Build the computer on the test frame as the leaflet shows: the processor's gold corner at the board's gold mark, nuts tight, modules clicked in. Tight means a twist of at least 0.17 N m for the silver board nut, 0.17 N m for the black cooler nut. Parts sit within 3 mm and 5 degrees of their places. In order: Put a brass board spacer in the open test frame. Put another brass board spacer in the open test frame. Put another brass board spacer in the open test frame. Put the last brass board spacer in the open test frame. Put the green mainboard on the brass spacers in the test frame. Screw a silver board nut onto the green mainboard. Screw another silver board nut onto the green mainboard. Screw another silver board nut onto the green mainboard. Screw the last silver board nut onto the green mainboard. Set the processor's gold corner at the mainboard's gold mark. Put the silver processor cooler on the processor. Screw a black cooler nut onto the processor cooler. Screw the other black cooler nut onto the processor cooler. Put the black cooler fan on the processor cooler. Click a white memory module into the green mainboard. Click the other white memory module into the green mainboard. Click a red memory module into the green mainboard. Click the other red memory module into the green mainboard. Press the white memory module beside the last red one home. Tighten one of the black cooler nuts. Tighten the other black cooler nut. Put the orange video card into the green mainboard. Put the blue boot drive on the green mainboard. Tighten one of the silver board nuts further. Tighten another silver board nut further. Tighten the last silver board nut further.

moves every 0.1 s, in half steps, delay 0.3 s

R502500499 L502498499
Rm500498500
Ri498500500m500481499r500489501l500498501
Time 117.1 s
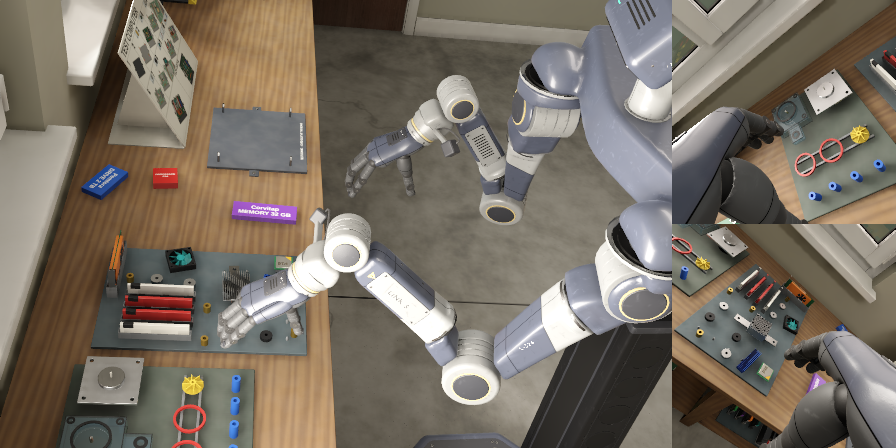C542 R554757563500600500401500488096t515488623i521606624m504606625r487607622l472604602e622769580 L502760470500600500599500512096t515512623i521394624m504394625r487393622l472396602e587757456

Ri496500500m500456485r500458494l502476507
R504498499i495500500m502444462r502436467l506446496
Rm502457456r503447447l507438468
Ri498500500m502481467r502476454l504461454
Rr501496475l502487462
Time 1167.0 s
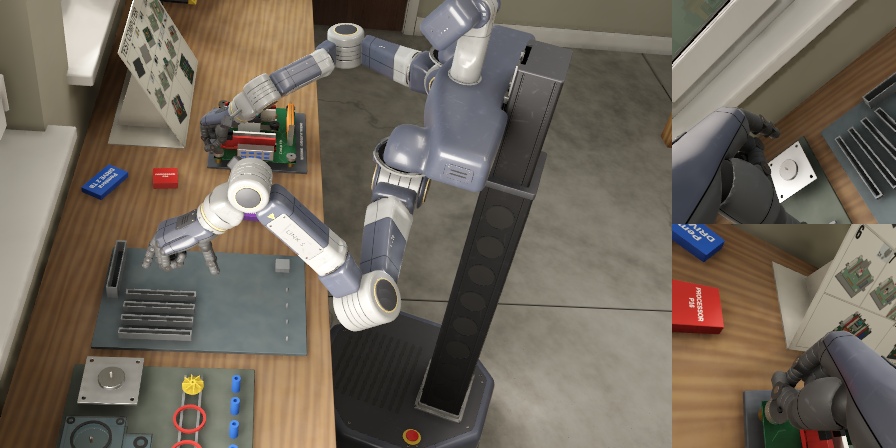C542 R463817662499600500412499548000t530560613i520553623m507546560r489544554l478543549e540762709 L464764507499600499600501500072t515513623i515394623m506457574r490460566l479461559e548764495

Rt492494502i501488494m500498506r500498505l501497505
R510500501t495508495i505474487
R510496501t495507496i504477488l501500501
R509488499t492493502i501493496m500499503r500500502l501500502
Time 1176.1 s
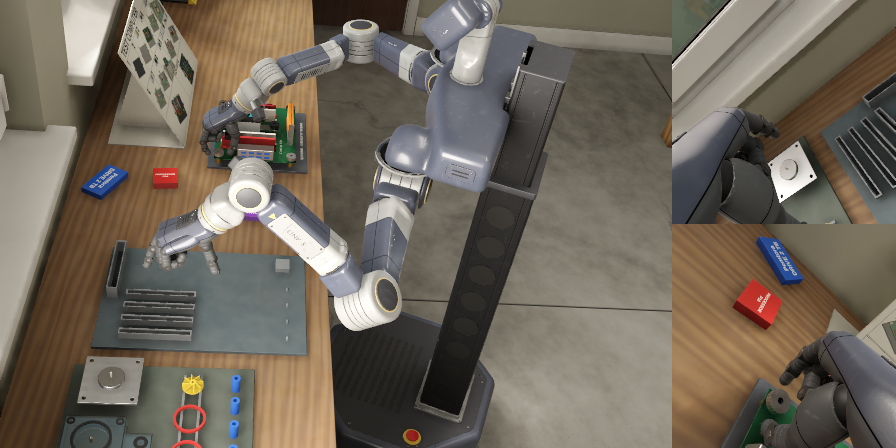C542 R465816661500600500401500488024t515520624i515574625m506543574r490540565l478540558e549764719 L464764506499600499600501500072t515513623i515394623m506457574r490460566l479461559e547764495

R503486501l500499501
R503482501
R503486501
R503494501
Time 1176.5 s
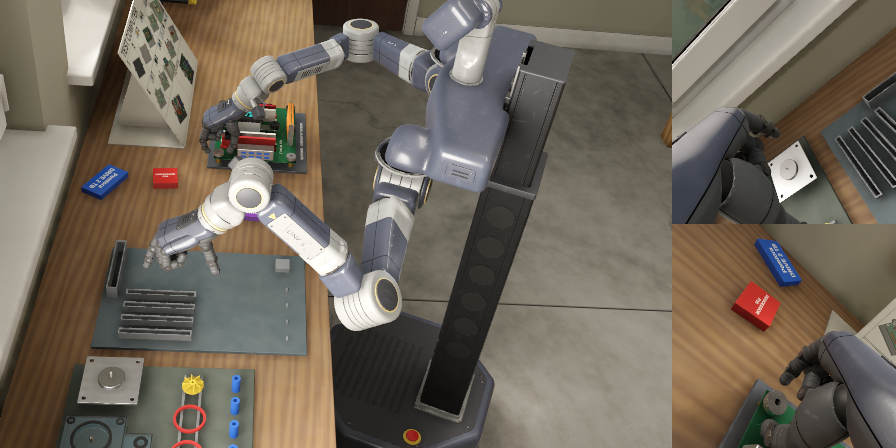C542 R465814661500600500401500488024t515520624i515574625m506543574r490540566l479540559e549763719 L464764506499600499600501500072t515513623i515394623m506457574r490460566l479461559e547764495

hold
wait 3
R504502502500512500500t500504500i500496500
R504504502498526501500t501508499i501492499r500500499l500500499
R503508501498528501500t500502500i500498500r500500499e488494489
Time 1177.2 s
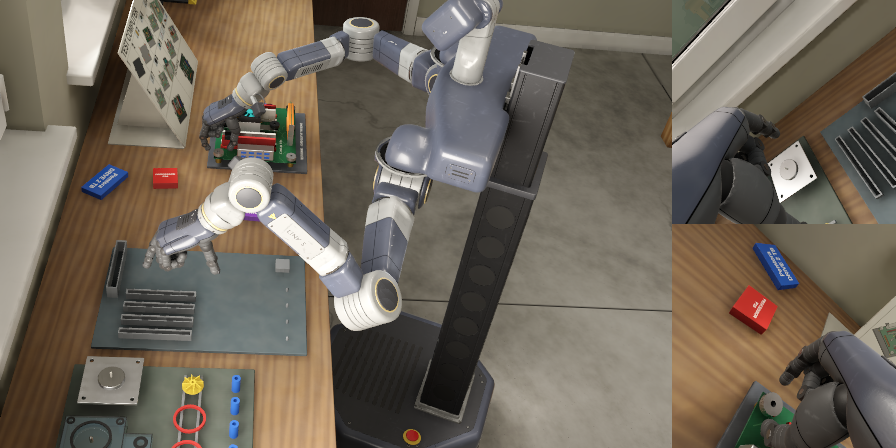C542 R465813661500600500401500488024t515520624i515574625m506543574r490540566l478539560e548762720 L464764506499600499600501500072t515513623i515394623m506457574r490460566l479461559e547764495

R503512501500524500500t501508499i501492499e487494487
R501512502t501520495i502480494m500500497r500500497l501501498e491504489
R502514503500504500500t500503500i500496500m499500500r500500501l501500500
R504508502t499493502i499507502m500500501r500500501
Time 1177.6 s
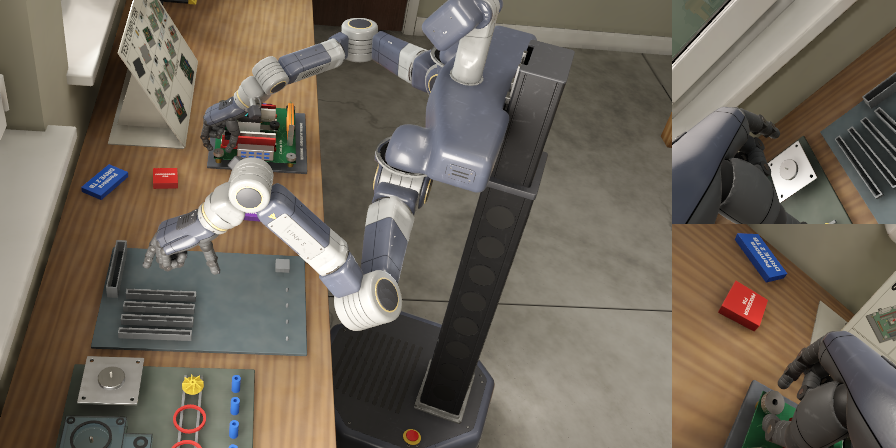C542 R465814661500600500400500505016t516525624i516569625m506543574r490540566l478539559e547762718 L465764506499600499600501500072t515513623i515394623m506457574r490460566l479461559e547764495

Rt499491502i499509502l500500502
Ri499507501l500500501
Rt500498500i500502500
R503498501i500499500
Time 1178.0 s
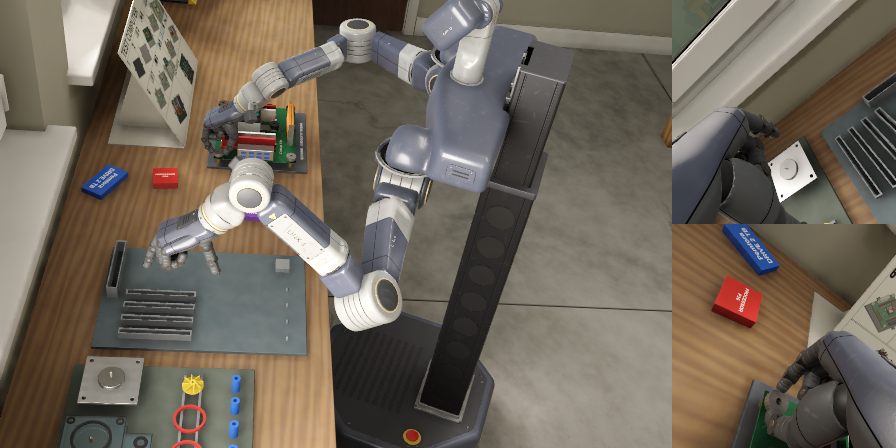C542 R465816662500600500400500509013t515527624i516567625m506543574r490540566l479539559e546763717 L465764506499600499600501500072t515513623i515394623m506457574r490460566l479461559e547764495

Rt500501500
hold
hold
hold
Rt500506500i500494500
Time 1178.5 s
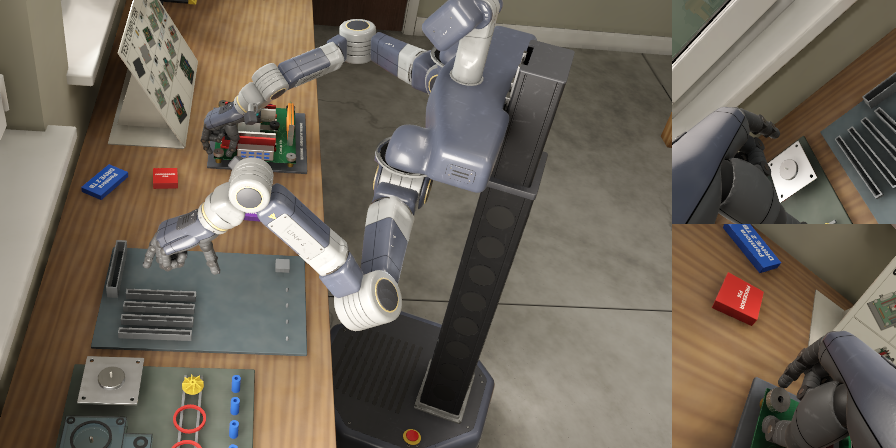C542 R465817662500600500400500509018t515524625i515570626m506543574r490540566l479539560e546763717 L464764506499600499600501500072t515513623i515394623m506457574r490460566l479461559e547764495

hold
Ri500493500
Rt500505500i500493500
Rt500505500i500498499
Rt500501500i500496499
Rt501506498i502490497m500500499r500500499l500500499
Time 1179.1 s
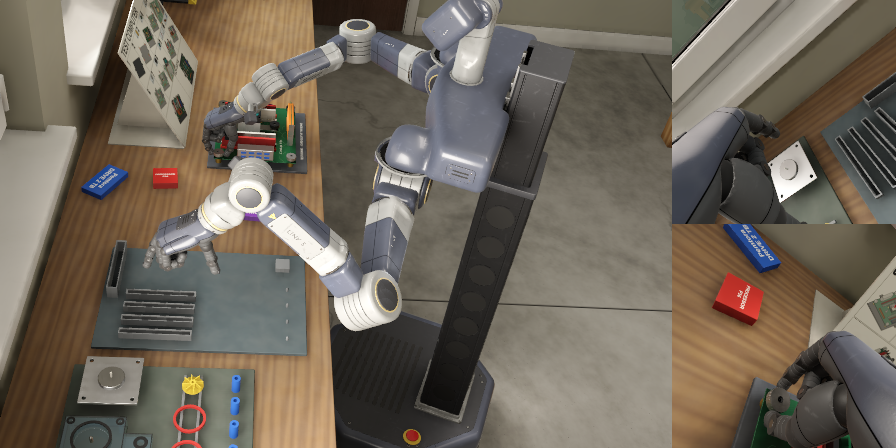C542 R465817662500600500400500509010t515529625i515565626m506543574r490540566l479539560e546763717 L464764506499600499600501500072t515513623i515394623m506457574r490460566l479461559e547764495

Rt501512496i502483495m500500497r500500497l500500497
Rt502517494i504479493l501500497
Rm500500497r500500497
Ri503480493m500500497r500500497l501501497
Rm500500497
Rm500500497r500500497
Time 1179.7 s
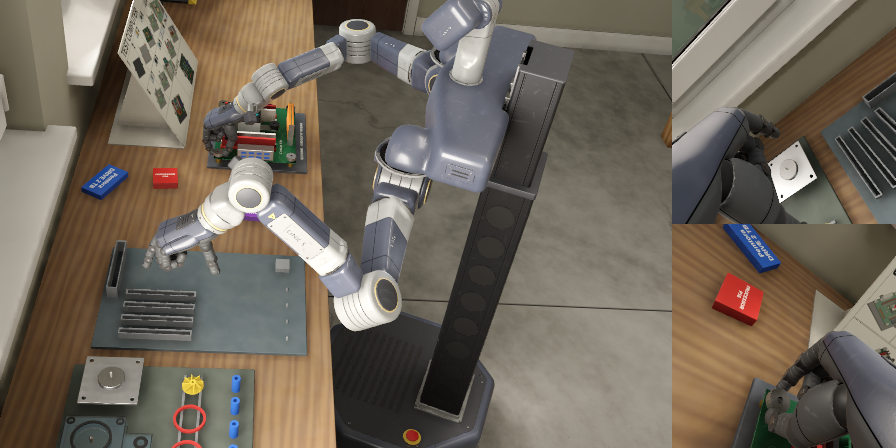C542 R465817662500600500400500509007t515531624i516563626m507544572r490540563l479539557e546763717 L464764506499600499600501500072t515513623i515394623m506457574r490460566l479461559e547764495

Rm500500497r500500497l500500498
hold
Rm500500497r500501497l500500498
hold
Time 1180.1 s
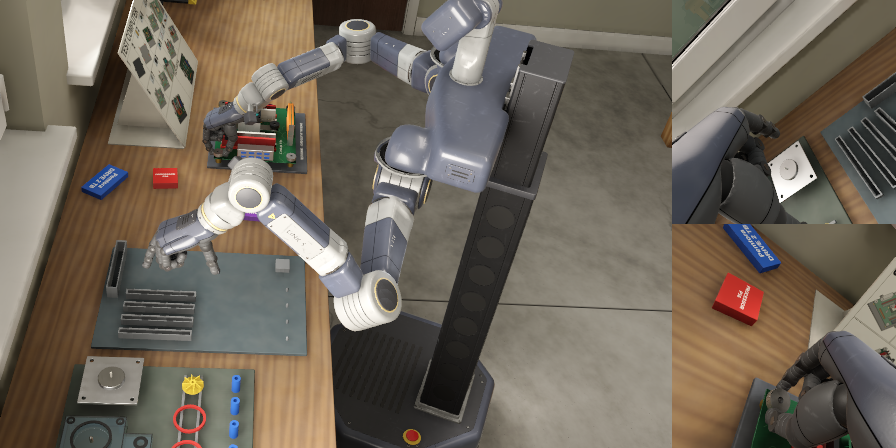C542 R465817662500600500400500509007t515531624i515563626m507544568r490540560l479540554e546763717 L464764506499600499600501500072t515513623i515394623m506457574r490460566l479461559e547764495

Rm500500497l500501499
hold
Rm500501498r499501499l500501499
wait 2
Rr500502499l500501500
hold
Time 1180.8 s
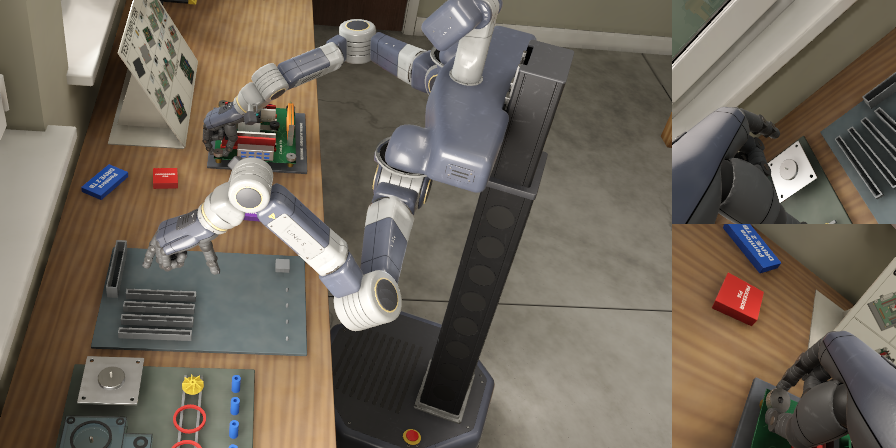C542 R465817662500600500400500509008t515531624i515563626m507545563r490543556l478542551e546763717 L464764506499600499600501500072t515513623i515394623m506457574r490460566l479461559e547764495

hold
Rt501511497i502489497m500500501r500499501l500499501
Rt500497500i500503500m500500502r500498502l500499502
Rt499495500i501505500m500500503r500498503
Rt494496500i505503500m500500503l501499502
Rt489501500i511499500r500500502
Rt486505500i513494500m500500502r500500502l501500502
Rt490508500i510493500
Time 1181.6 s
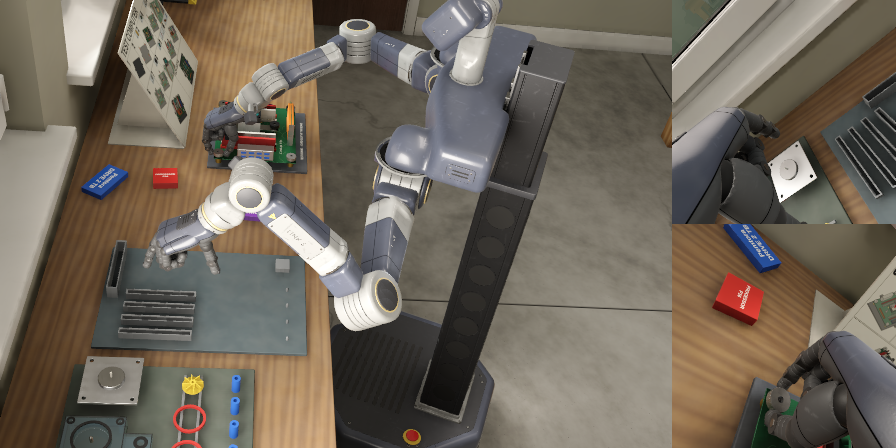C542 R465817662500600500400500509013t514528624i517567626m507545565r490541559l478541553e546763717 L465764506499600499600501500072t515513623i515394623m506457574r490460566l479461559e547764495

Rt499510500i502490499m500500502
Rt508514498i495486496r500500501l500500501
Rt513517497i492483494
Rt515511498i494487495r500500501
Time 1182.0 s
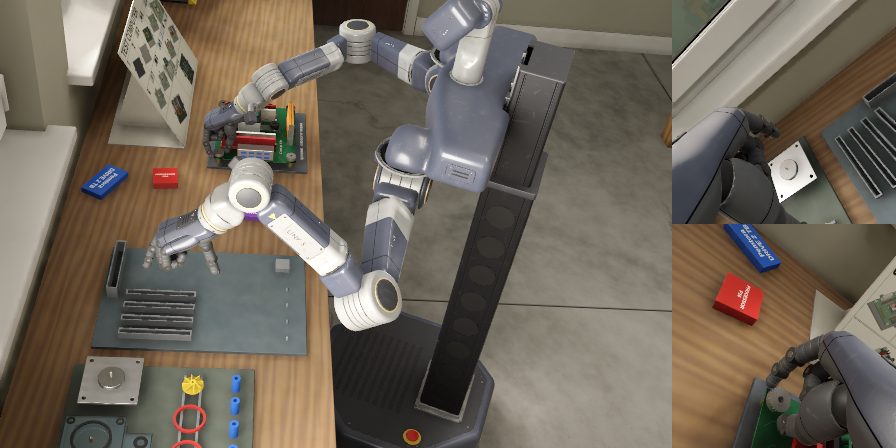C542 R465817662500600500400500509003t501534624i530560626m507545567r490541560l478541555e546763717 L464764506499600499600501500072t515513623i515394623m506457574r490460566l479461559e547764495

Ri494487495
Rt515511497i494487495
Rt515512496m500500501
Rt515513495i494486494
Rt516514495r500500501
Rt517515495i495485494
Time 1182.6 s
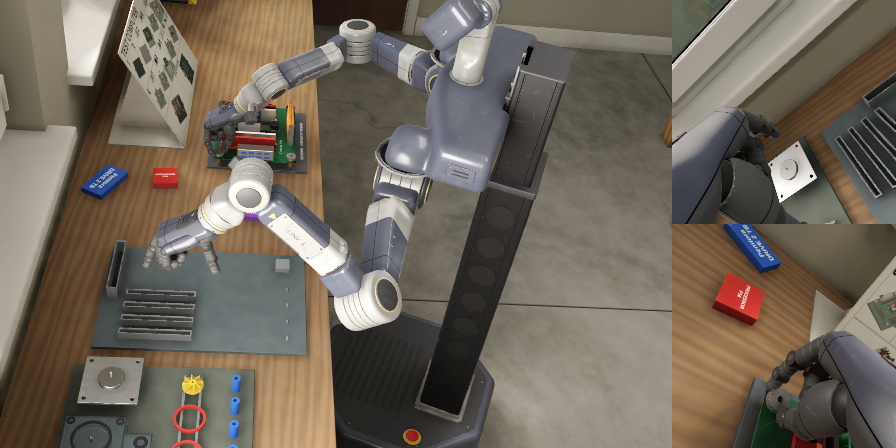C542 R465817662500600500400500509001t504536624i525559626m507545568r490541562l478541556e546763717 L464764506499600499600501500072t515513623i515394623m506457574r490460566l479461559e547764495

Rt517516495i496484494
Ri496484494l501500501
Rt512497501i494503500
Rt512494501i495506500
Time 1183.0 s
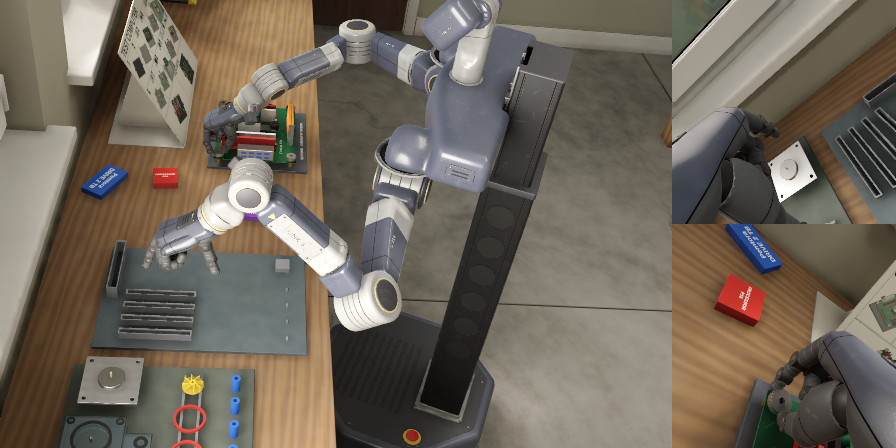C542 R465817661500600499400500508003t503534623i521560626m507545569r490541562l478541556e546763717 L464764506499600499600501500072t515513623i515394623m506457574r490460566l479461559e547764495

Rt512494501i497506499
Rt503496500i503503499
Rt493500500i509500500
Rt488504500i513496500
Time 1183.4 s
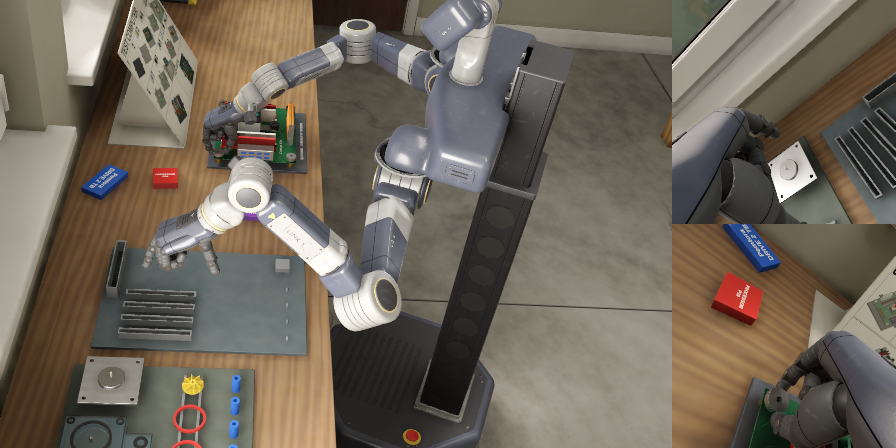C542 R465817662500600499400500509012t513529624i515566626m507545569r490541563l479541557e547763718 L464764507499600499600501500072t515513623i515394623m506457574r490460566l479461559e547764495

Rt487507500i512493500
Rt494509500i505492499
Rt504513499i497488498
Rt512517497i492483495
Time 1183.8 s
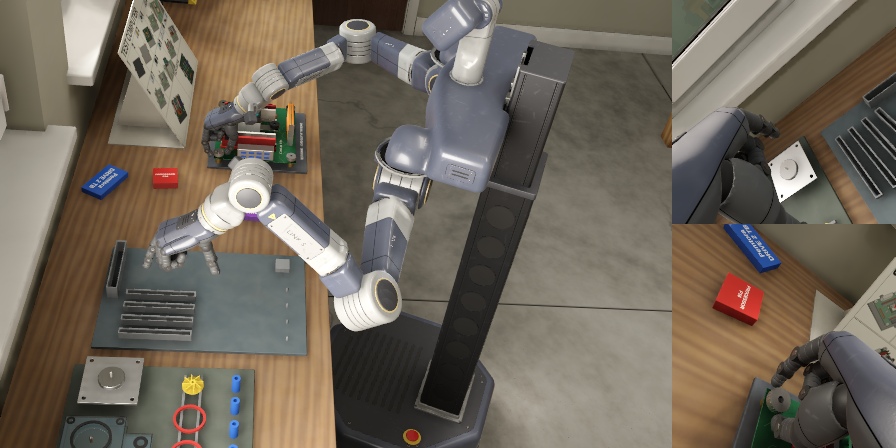C542 R465817662500600500400500509009t503530624i528564626m507545569r490541563l479541557e546763717 L464764506499600499600501500072t515513623i515394623m506457574r490460566l479461559e547764495

Rt516511499i493486496
Ri494487496
Rt515511498i495487495
Rt515512496i495487494
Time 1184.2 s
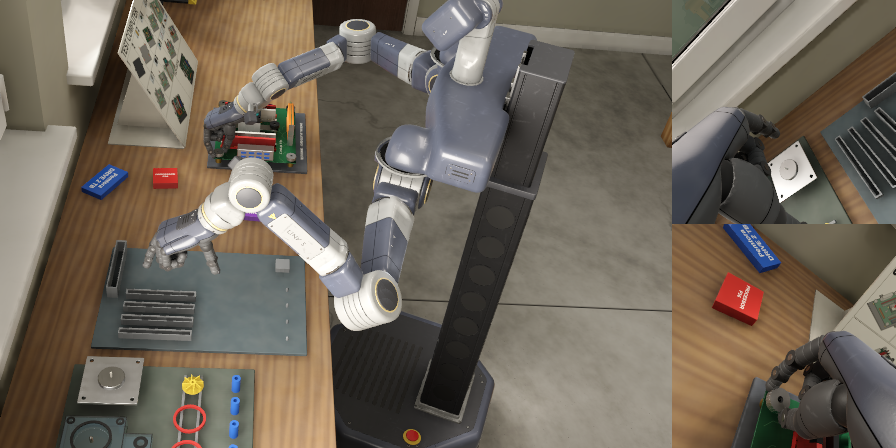C542 R465817662500600500400500509000t503537624i526558626m507545569r490541563l479541557e546763717 L464764506499600499600501500072t515513623i515394623m506457574r490460566l479461559e547764495

Rt516513496i495486494
Rt516514495i494485494
Rt517514495i495485494
Rt517515494
Ri497484494
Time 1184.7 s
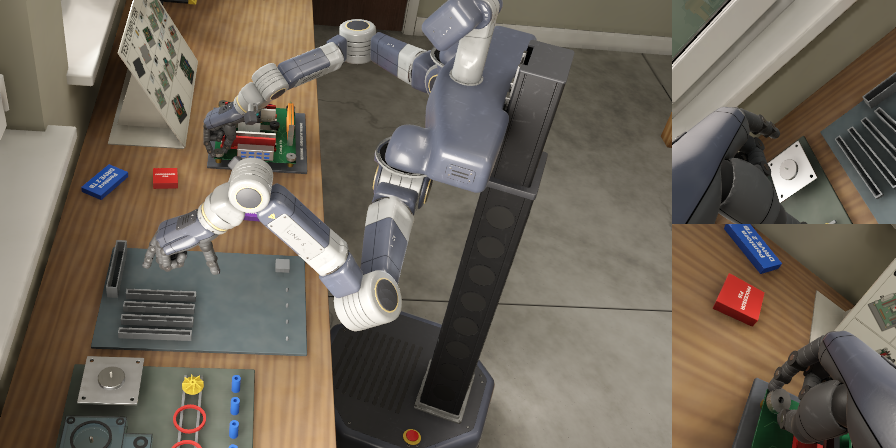C542 R465817661500600499400500508001t503536623i523560626m507545569r490541563l479541557e546763717 L464764506499600499600501500072t515513623i515394623m506457574r490460566l479461559e547764495

Rt514516496
Rt513509498i497490496
Rt513498501i497501499
Rt514493502i497507500
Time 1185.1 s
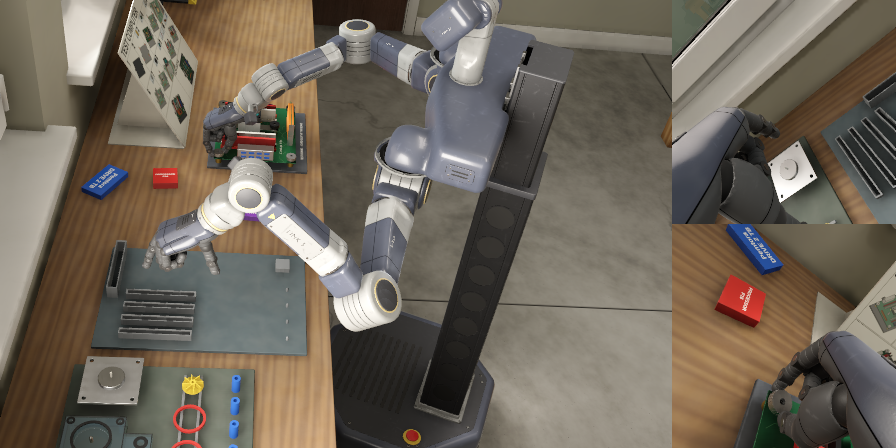C542 R465817661500600499400500508004t502534622i518561626m507545569r490541563l479541557e546763717 L464764506499600499600501500072t515513623i515394623m506457574r490460566l479461559e547764495

hold
hold
hold
hold
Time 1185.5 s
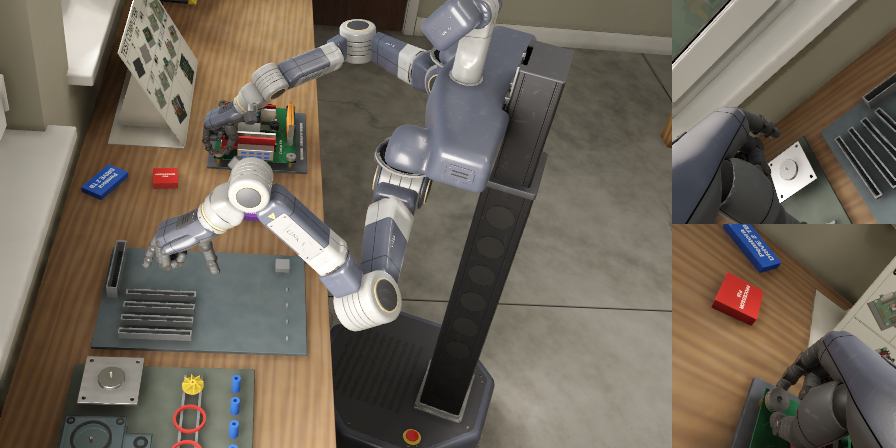C542 R466817662500600499400500509013t514528624i515567626m507545569r490541563l479541557e547763718 L465764507499600499600501500072t515513623i515394623m506457574r490460566l479461559e547764495

hold
Rm500500502r500500502l500499501
Ri500500499m499500502l500500502
Rt500501500i500497499m499499505r500499503l500499503
Rt500505500i501493499
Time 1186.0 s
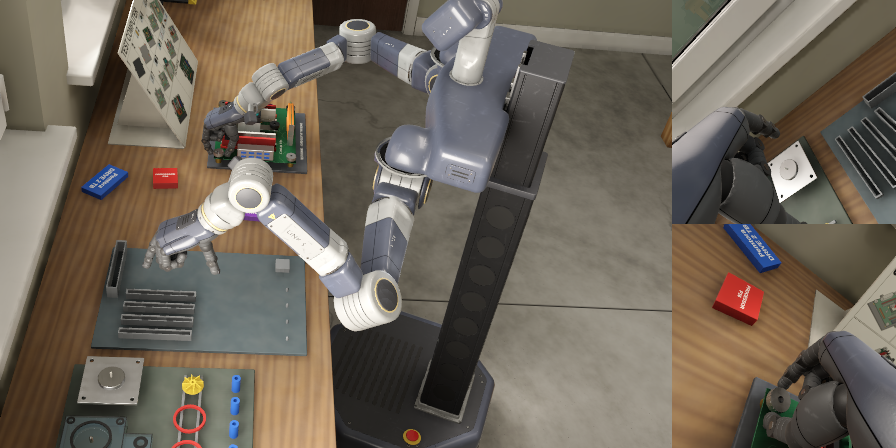C542 R465817662500600500400500509015t515527624i515568626m507545570r490541564l479540557e546763717 L464764507499600499600501500072t515513623i515394623m506457574r490460566l479461559e547764495

Ri500495500
Rt500505500i500501500
Rt500500499i500499500
Rt502521492i504477492m500500498r500500499l500500499
Rt505539480i508460479m500500497r500500497l500500497
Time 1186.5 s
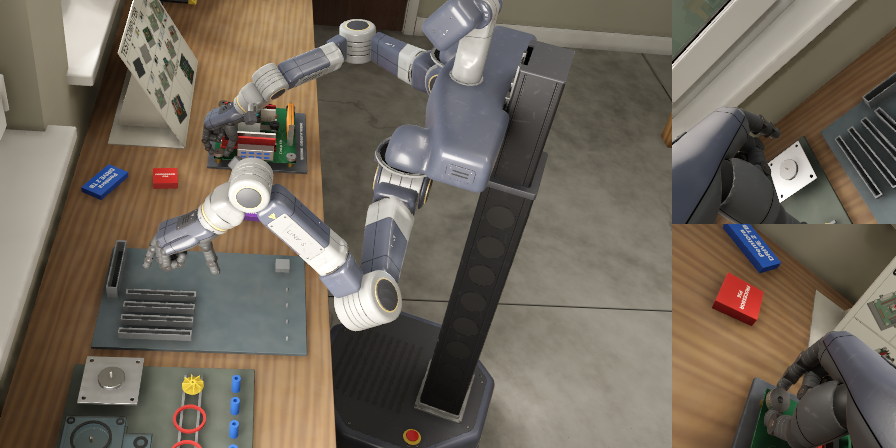C542 R465817662500600500400500509009t515530625i515566626m506544575r490540566l479539560e546763717 L464764506499600499600501500072t515513623i515394623m506457574r490460566l479461559e547764495

Rt508549469i511451466m500500497l501500497
Ri510453467m500500497r500500497
Ri511453467m500500497r500500497l501501498
Rt508547470i511452468m500500497l501500498
Rm500500497r500500497l500500498
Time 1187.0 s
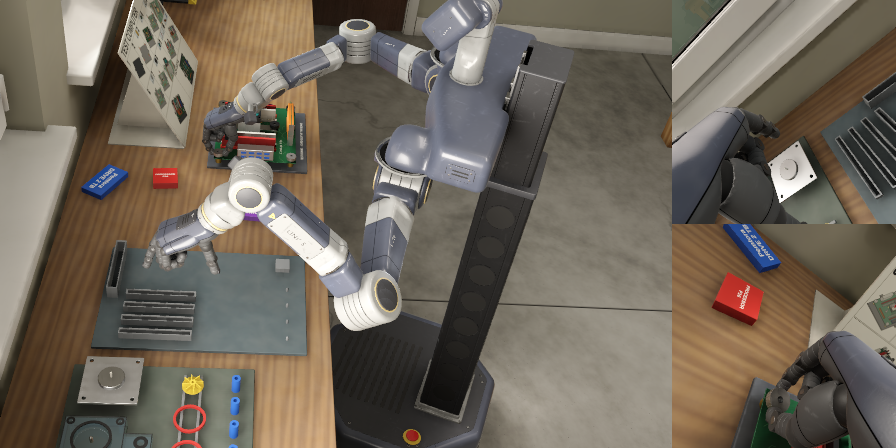C542 R465817662500600500400500509006t515533623i515563625m506544572r490540563l479539557e546763717 L464764506499600499600501500072t515513623i515394623m506457574r490460566l479461559e547764495

Rm500500497r500500497l500500498
hold
R501498502m500500497r500501497l500501498
hold
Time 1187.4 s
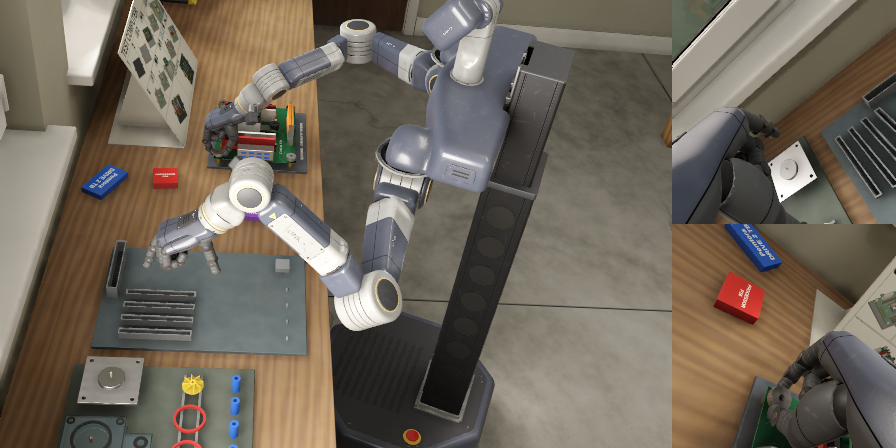C542 R466817662500600500400500509005t515535623i515565625m506544568r490540560l479540555e547763718 L465764506499600499600501500072t515513623i515394623m506457574r490460566l479461559e547764495

Rm500500497l500501498
hold
R501496502m500501498r499501499l500501499
hold
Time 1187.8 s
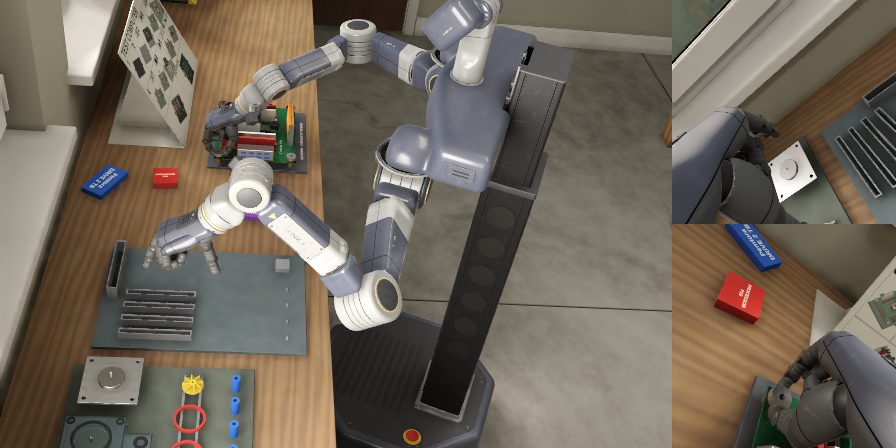C542 R466817661500600500400500509004t515536623i515566625m506544564r490541557l479541552e547763718 L465764506499600499600501500072t515513623i515394623m506457574r490460566l479461559e547764495

hold
Rt508544471r500502499
hold
R501498502
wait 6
R501496502
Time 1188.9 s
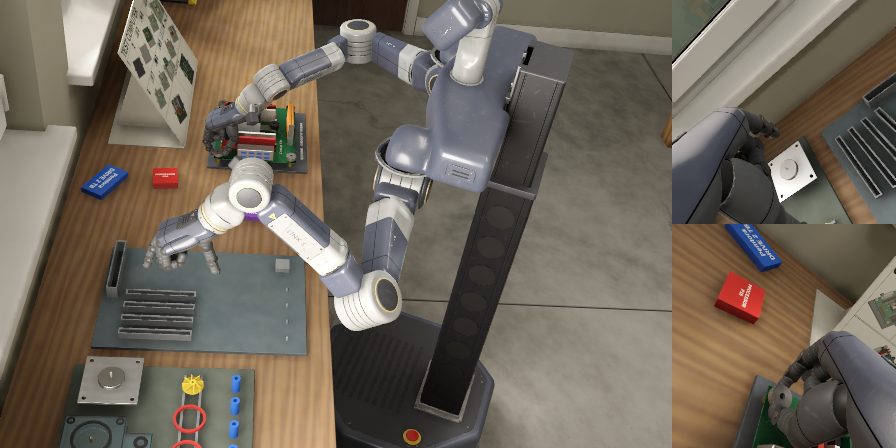C542 R466817661500600500400500509004t515536622i515567625m506545563r490543556l478542551e547763718 L464764506499600499600501500072t515513623i515394623m506457574r490460566l479461559e547764495

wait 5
R501498502500504500500
R501498502500508500500
R501496502500508500500
R501498502500508500500
R502498503500508500500
R502496503500508500500
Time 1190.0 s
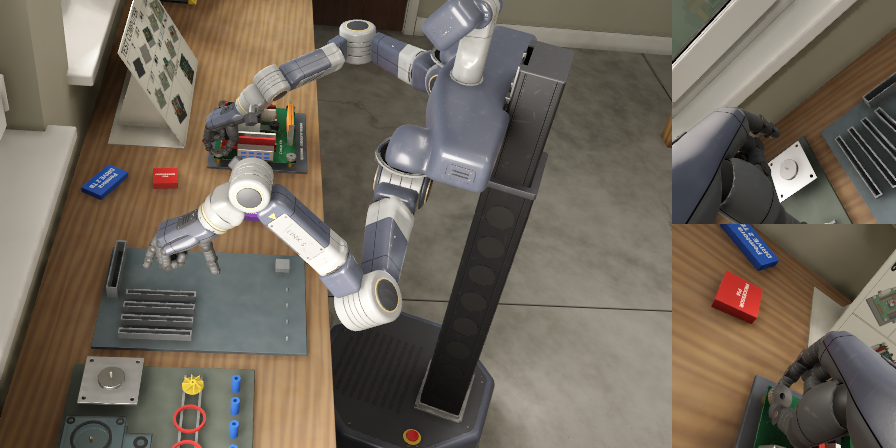C542 R466817661500600500401500513004t514537622i515567625m506545563r490543556l478542551e546763717 L465764506499600499600501500072t515513623i515394623m506457574r490460566l479461559e547764495

R501498502502508499500
R502498503502508499500
R501496504500508500500
R501498504500508500500
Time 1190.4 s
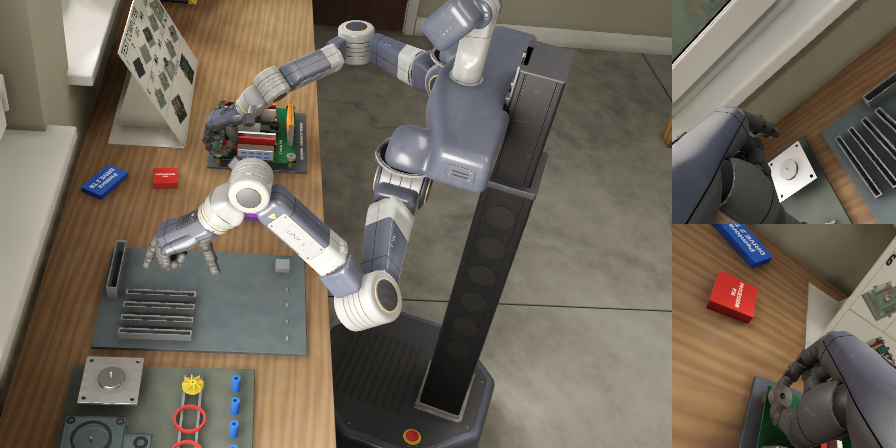C542 R466817661500600500402500518004t513537622i515567625m506545563r490543556l478542551e545763716 L464764506499600499600501500072t515513623i515394623m506457574r490460566l479461559e547764495

R502498503500510500500
R501496504500510500500
R501498504500508500500
R502498506500508500500
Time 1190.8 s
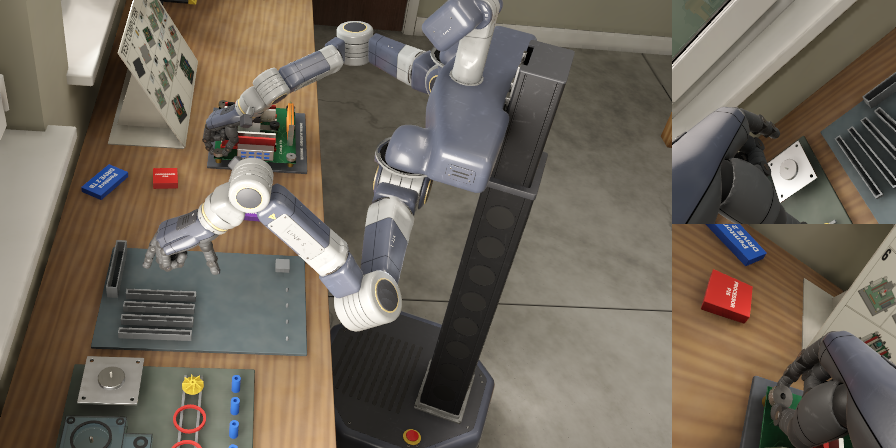C542 R466817661500600500403500524004t512537622i516567625m506545563r490543556l478542551e545763715 L465764506499600499600501500072t515513623i515394623m506457574r490460566l479461559e547764495

R502496506502510499500t513543471
R502496506502510499500
R502498506500508500500
R502498506500508500500
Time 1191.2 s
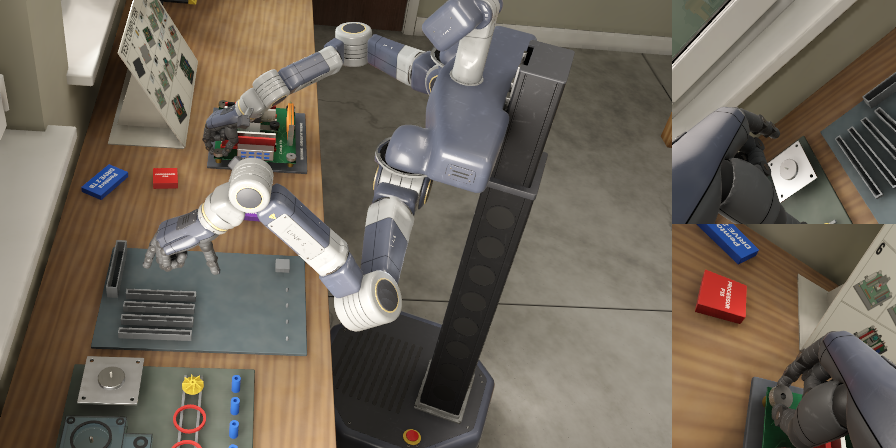C542 R466817661500600500404500529004t511537622i516567625m506545563r490543556l478542551e544764714 L464764506499600499600501500072t515513623i515394623m506457574r490460566l479461559e547764495

R502496506502510499500
R502498506502510499500
R502498506500510500500
R502496506500508500500t515543471i511449468
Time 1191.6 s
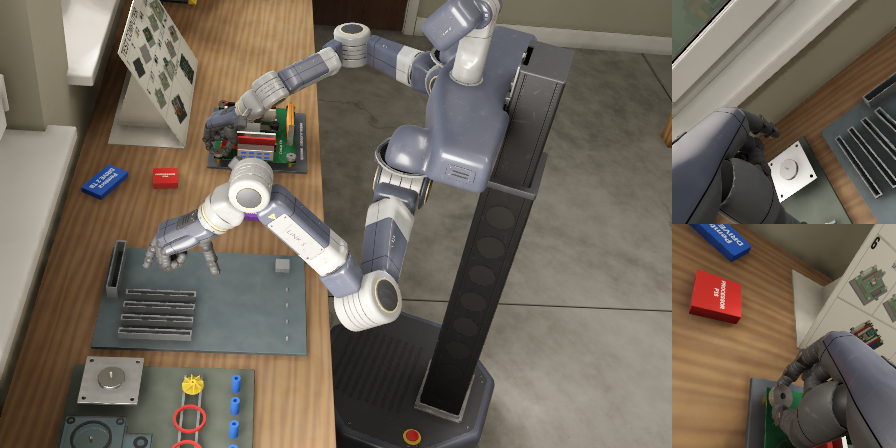C542 R466817661500600500406500535004t511537622i516567625m506545563r490543556l478542551e543764713 L464764506499600499600501500072t515513623i515394623m506457574r490460566l479461559e547764495

hold
R502498506502504499500
R503498508502506499500
R503496508500506500500t516544470
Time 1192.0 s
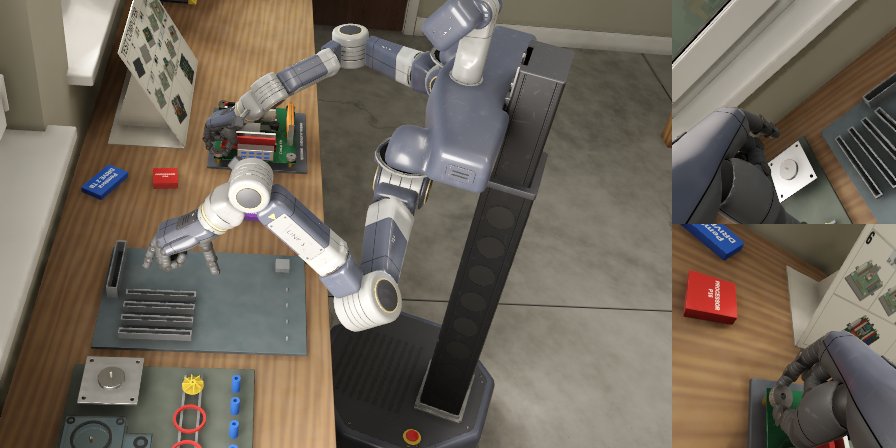C542 R466817661500600500408500538004t510537622i516567625m506545563r490543556l478542551e542764712 L464764506499600499600501500072t515513623i515394623m506457574r490460566l479461559e547764495

hold
R503498508500504500500
R502498506502506499500
R502496506502506499500
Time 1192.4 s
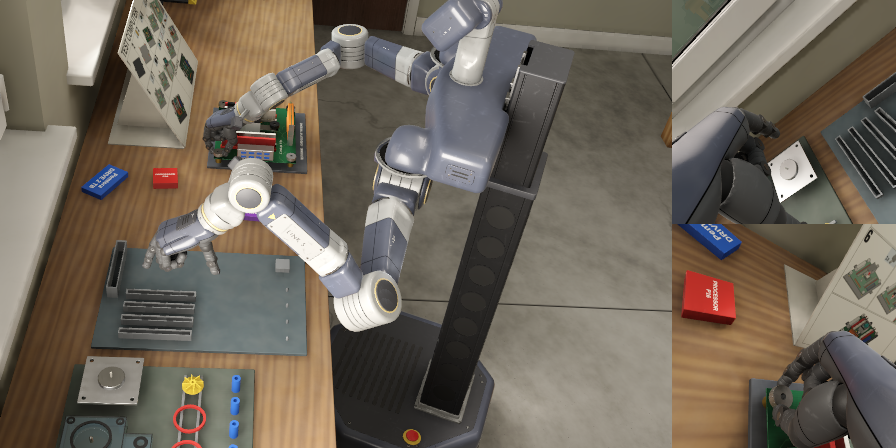C542 R466817661499600500408500540004t510537622i516567625m506545563r490543556l478542551e542764712 L464764506499600499600501500072t515513623i515394623m506457574r490460566l479461559e547764495

Rt517544470
R503498508500506500500
hold
R503498501500498500500t518544469
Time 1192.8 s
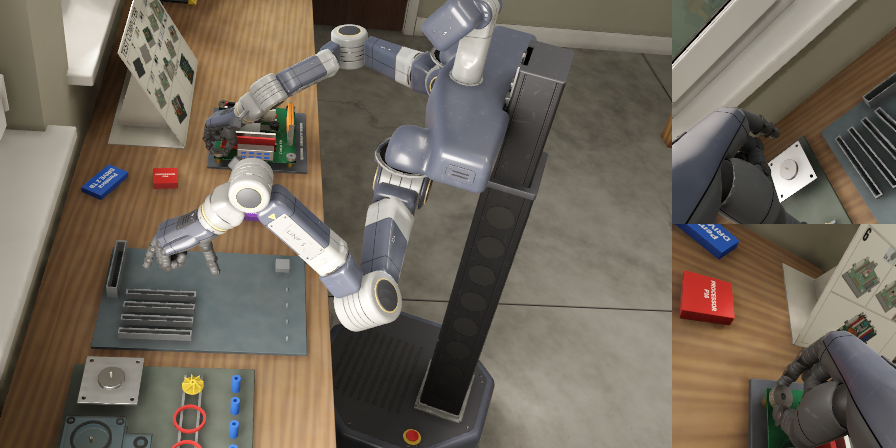C542 R466817661500600500409500541004t510537622i516567625m506545563r490543556l478542551e541764711 L464764506499600499600501500072t515513623i515394623m506457574r490460566l479461559e547764495

R503498501500498500500
hold
hold
Rt519544469i512450469
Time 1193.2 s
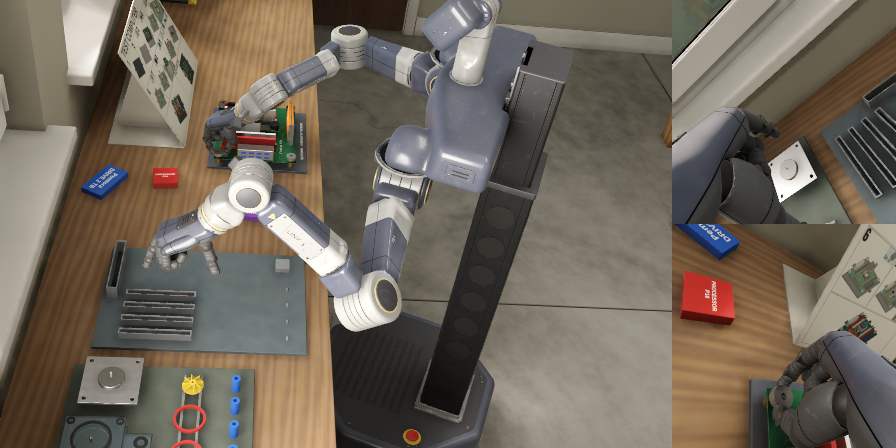C542 R466817661499600500409499541004t511537622i516567625m506545563r490543556l478542551e542764712 L464764507499600499600501500072t515513623i515394623m506457574r490460566l479461559e547764495

Rt516536480i507458479
Rt506513496i501484496
Rt500499500i500501500
Rt500499500i500503500
Rt501498499i500504500
Rt501497499i500504500
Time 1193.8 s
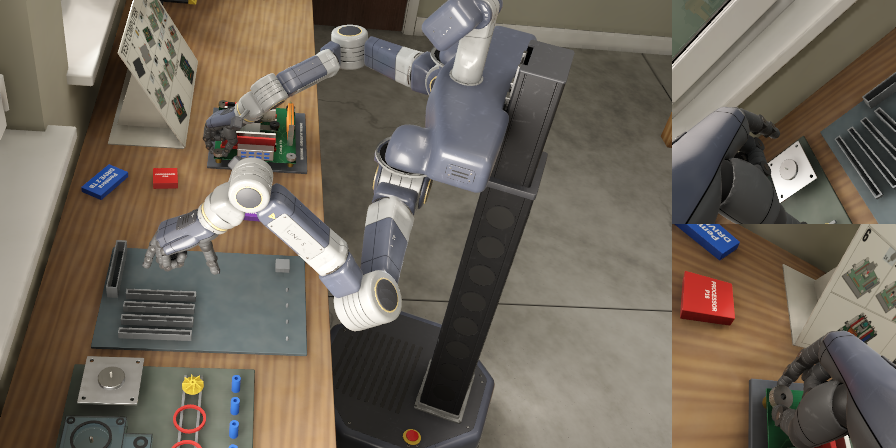C542 R466817661499600500409499541005t510535623i516567625m506545563r490543556l478542551e542764712 L464764506499600499600501500072t515513623i515394623m506457574r490460566l479461559e547764495

Rt503485501i499509500m500499505r500498504l501498502
Rt503487502m500499506l501497503
Rt503490502i499503500m500500506r500498507l500499504
Rt502497501i499498500m500500506r500500504l500499503
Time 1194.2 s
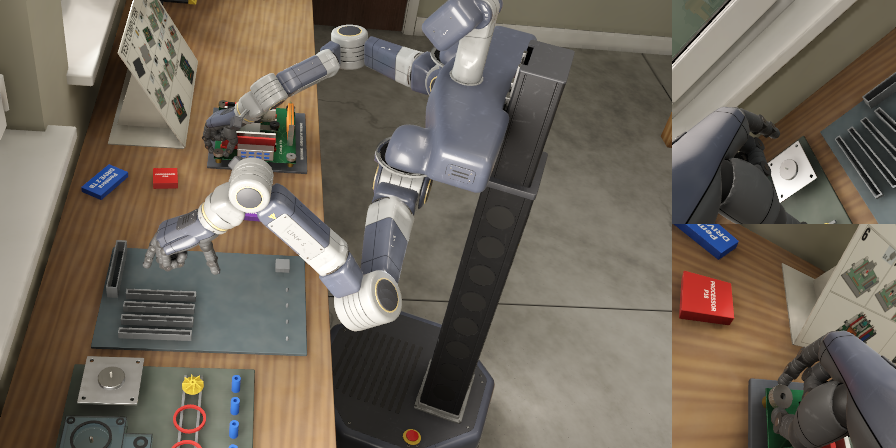C542 R466817661499600500409500542011t510533622i516572625m506545563r490543556l478542551e542764711 L465764506499600499600501500072t515513623i515394623m506457574r490460566l479461559e547764495

Ri500495500m500500506r500500503
Rt501500500r500500502l500500502
Ri500498500r500500502
Rm500500501r500500502l501500502
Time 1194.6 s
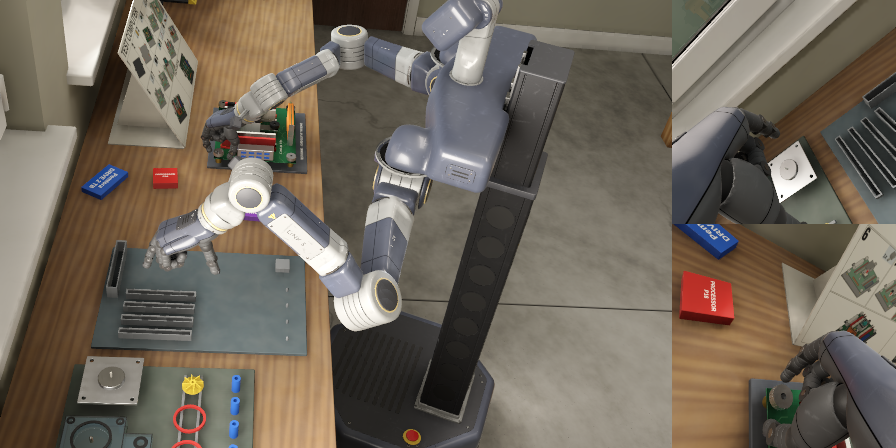C542 R466817661499600500409500542024t514520624i515576625m506544571r490541562l478539555e541764711 L464764506499600499600501500072t515513623i515394623m506457574r490460566l479461559e547764495

Rr500500502l501500502
hold
Rt501499500r500499501l500500502
hold
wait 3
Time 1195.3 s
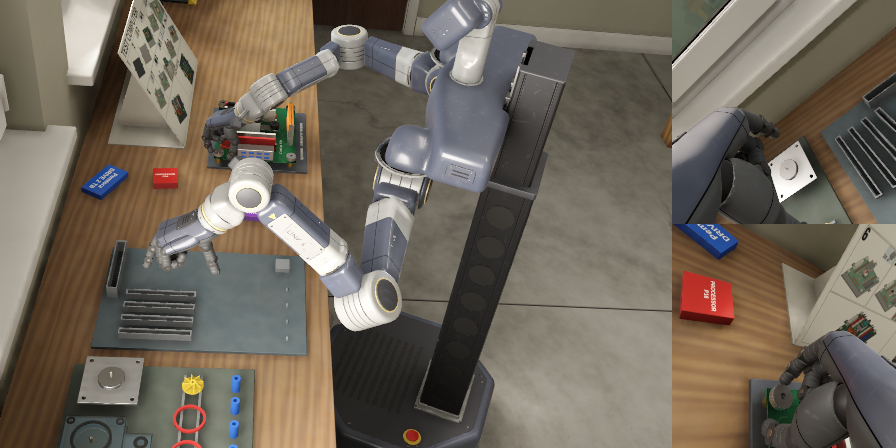C542 R466817661499600500409500542024t515520624i515574625m506544574r490540566l479539560e541764711 L464764506499600499600501500072t515513623i515394623m506457574r490460566l479461559e547764495

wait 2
R501500502500494500500
R501498502500488500500
R504498502500484500500
R504498502500484500500
R503500501500486500500
R502500499500486500500
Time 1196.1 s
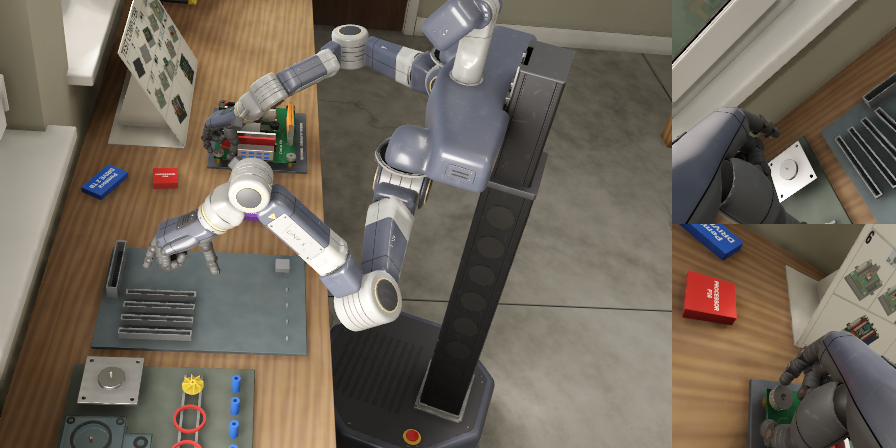C542 R466817661500600500407500536024t515520624i515574625m506544574r490540566l479539560e543764713 L464764506499600499600501500072t515513623i515394623m506457574r490460566l479461559e547764495

R503498501500484500500
R502498503498484501500
R502498503498486501500e509498511
R504500502500486500500t498500500
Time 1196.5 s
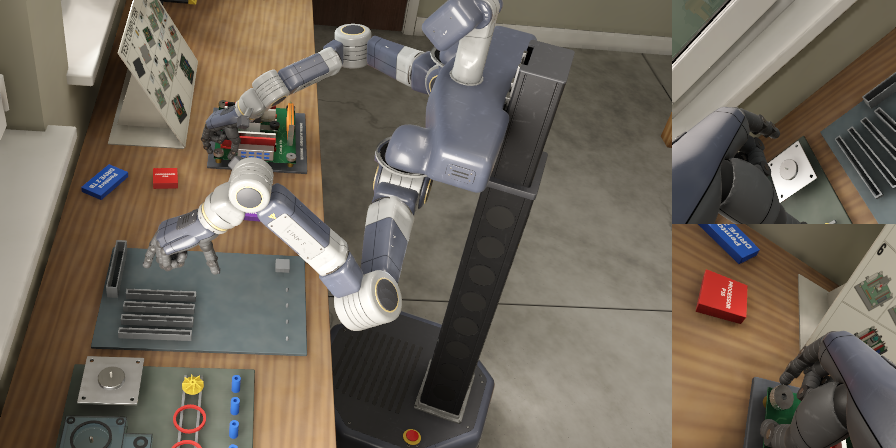C542 R466817661500600500403500525024t515520624i515574625m506544574r490540566l479539560e544765715 L464764506499600499600501500072t515513623i515394623m506457574r490460566l479461559e547764495

R504500502501484502500
R504500502500486500500
R504500502500492500500t497498500
Rt496497501
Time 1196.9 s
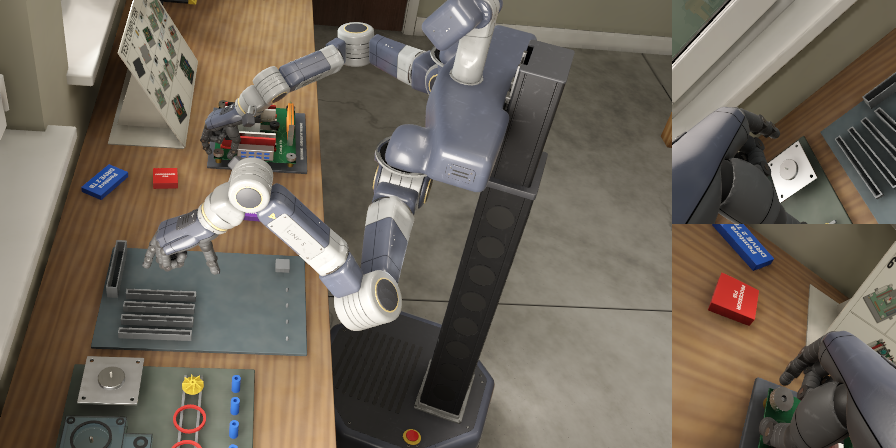C542 R466817661499600500401500513022t517521624i515574625m506544574r490540566l479539560e546765717 L464764506499600499600501500072t515513623i515394623m506457574r490460566l479461559e548764495

hold
R504500502t497496501
Rt498496500
R504500502
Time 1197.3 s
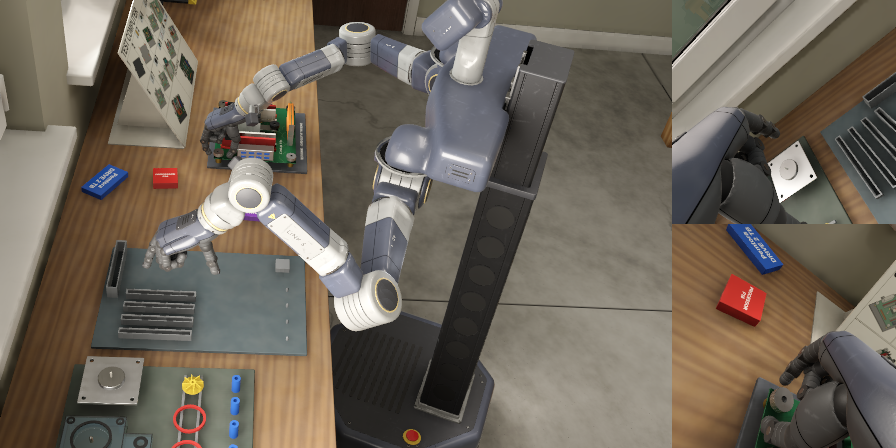C542 R466817661499600500400499508022t515522624i515574625m506544574r490540566l479539560e547765717 L464764506499600499600501500072t515513623i515394623m506457574r490460566l479461559e548764495

R504498502
R504492502t498496500
R506484501t499495500
R506480501
R503482501
R501490502t501500500
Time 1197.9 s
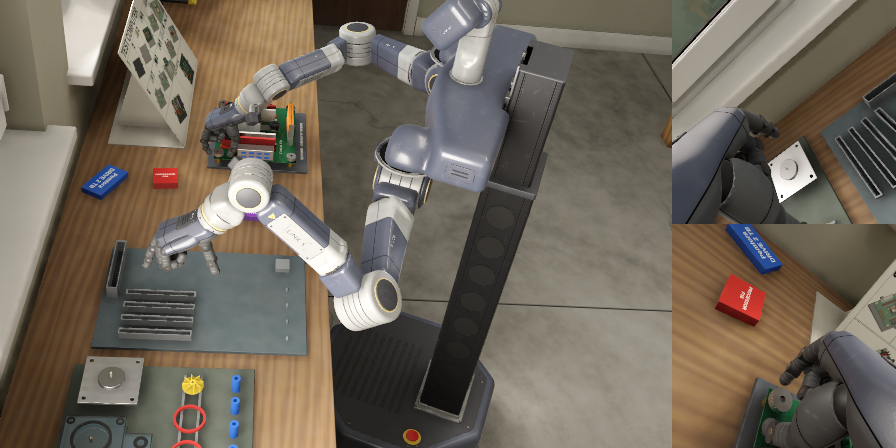C542 R466816661499600500400499508023t514521625i515574625m506544574r490540566l479539560e547764718 L464764506499600499600501500072t515513623i515394623m506457574r490460566l479461559e548764495

Rt502502500
Rt502503500
R503498501
hold
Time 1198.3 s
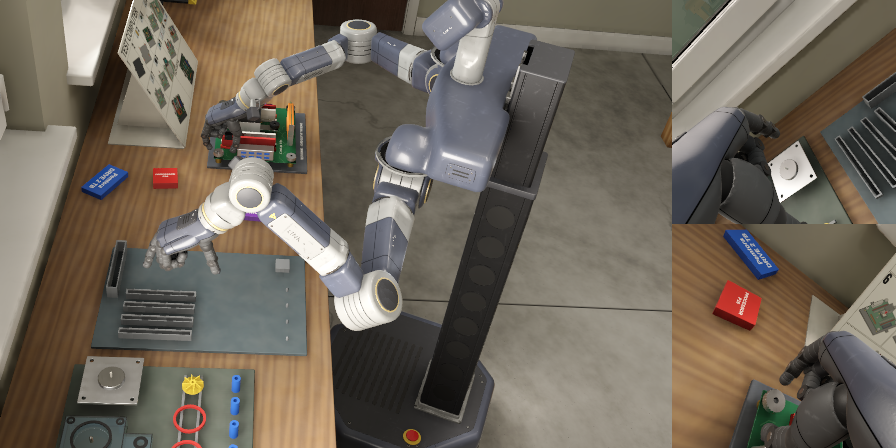C542 R466813661499600500400499508026t514518625i515574625m506544574r490540566l479539560e547763718 L464764506499600499600501500072t515513623i515394623m506457574r490460566l479461559e547764495

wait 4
R504478502501488502500e506486508
R508460502501474502500e509474513
R516454502501468502500
R523458502501466502500
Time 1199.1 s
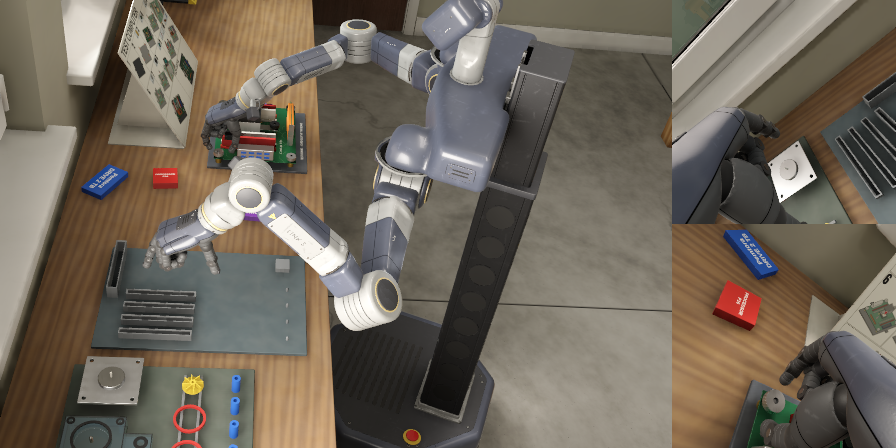C542 R466811661499600500400499505024t515520625i515574625m506544574r490540566l479539560e547762718 L464764506499600499600501500072t515513623i515394623m506457574r490460566l479461559e547764495

R531464503503466501500
R538470503503466501500
R543478503501466502500
R545482503501466502500
